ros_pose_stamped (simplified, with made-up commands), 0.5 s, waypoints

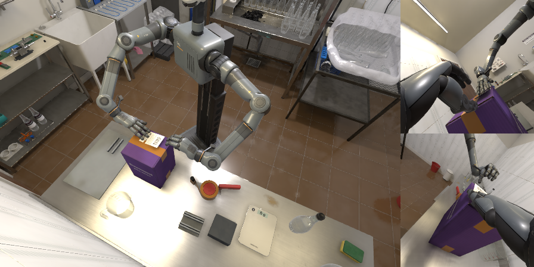R 564 119 271, -6 20 -98, -36 91 21, 29, tips 58 103 74, 33 143 96, 6 154 100, -22 143 98. L 464 356 353, 39 -75 -53, -25 47 -85, 44, tips 17 -12 124, 26 -72 125, 6 -73 125, -15 -73 121. Base. Camera 706 819 1195, -38 -42 -83, -78 62 4
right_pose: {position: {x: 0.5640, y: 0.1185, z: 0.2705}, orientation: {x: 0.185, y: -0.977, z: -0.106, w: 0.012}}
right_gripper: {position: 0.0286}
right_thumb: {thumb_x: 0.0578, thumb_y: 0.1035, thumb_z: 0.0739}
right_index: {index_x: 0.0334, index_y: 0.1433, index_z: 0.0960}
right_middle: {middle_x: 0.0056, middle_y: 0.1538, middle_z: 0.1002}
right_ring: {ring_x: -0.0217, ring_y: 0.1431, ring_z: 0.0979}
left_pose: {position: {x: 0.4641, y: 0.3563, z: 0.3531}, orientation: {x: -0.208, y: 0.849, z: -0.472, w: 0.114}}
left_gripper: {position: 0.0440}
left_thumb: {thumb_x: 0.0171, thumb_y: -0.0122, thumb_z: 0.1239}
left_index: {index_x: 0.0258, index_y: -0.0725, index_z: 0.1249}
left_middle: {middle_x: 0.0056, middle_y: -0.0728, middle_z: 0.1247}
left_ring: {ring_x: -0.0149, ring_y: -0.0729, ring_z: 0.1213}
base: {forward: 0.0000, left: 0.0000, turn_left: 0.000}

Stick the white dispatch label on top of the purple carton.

right_pose: {position: {x: 0.5635, y: 0.1168, z: 0.2693}, orientation: {x: 0.187, y: -0.980, z: -0.072, w: 0.014}}
right_gripper: {position: 0.0112}
right_thumb: {thumb_x: 0.0568, thumb_y: 0.1037, thumb_z: 0.0739}
right_index: {index_x: 0.0329, index_y: 0.1396, index_z: 0.1003}
right_middle: {middle_x: 0.0056, middle_y: 0.1367, middle_z: 0.1162}
right_ring: {ring_x: -0.0207, ring_y: 0.1381, ring_z: 0.1030}
left_pose: {position: {x: 0.4407, y: 0.4088, z: 0.3731}, orientation: {x: -0.280, y: 0.862, z: -0.404, w: 0.121}}
left_gripper: {position: 0.0524}
left_thumb: {thumb_x: 0.0166, thumb_y: -0.0122, thumb_z: 0.1239}
left_index: {index_x: 0.0267, index_y: -0.0806, index_z: 0.1248}
left_middle: {middle_x: 0.0056, middle_y: -0.0810, middle_z: 0.1247}
left_ring: {ring_x: -0.0157, ring_y: -0.0810, ring_z: 0.1213}
base: {forward: 0.0000, left: 0.0000, turn_left: -0.001}
